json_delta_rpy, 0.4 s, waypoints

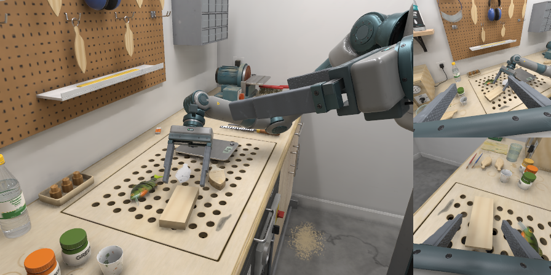R 599 -349 71, 40 61 -68, 84 -55 0, 98. L 582 26 414, 34 -87 -34, -92 -39 7, 128. Camera 821 372 526, -35 -85 -39, -92 38 -1

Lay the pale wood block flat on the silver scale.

{"right": {"position": {"x": 23.3, "y": 35.3, "z": -47.4}}, "left": {"position": {"x": 0.2, "y": 0.2, "z": -0.1}, "rotation": {"roll": 0.0, "pitch": -0.1, "yaw": 0.0}}}
